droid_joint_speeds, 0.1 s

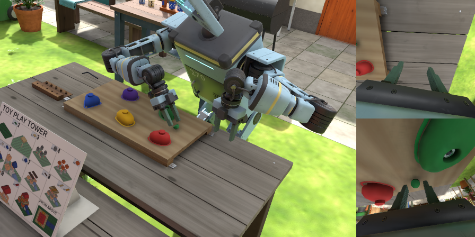R joints 105 20 -78 115 83 -66 -8, 387 89 871, -10 59 -80, -99 -16 0, 40. L joints 123 75 -71 129 103 -105 55, 382 341 955, 0 0 -100, 0 100 0, 62. Torso joints 334. Base. Camera 1278 952 1684, -61 -58 -54, -73 68 9

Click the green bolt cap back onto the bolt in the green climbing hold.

[-0.06, -0.07, -0.05, -0.07, -0.08, 0.04, -0.01, 0.64, 0.00, 0.00, 0.00, 0.00, 0.00, 0.00, -0.01, 0.44, 0.000, 0.000, 0.000, 0.00]
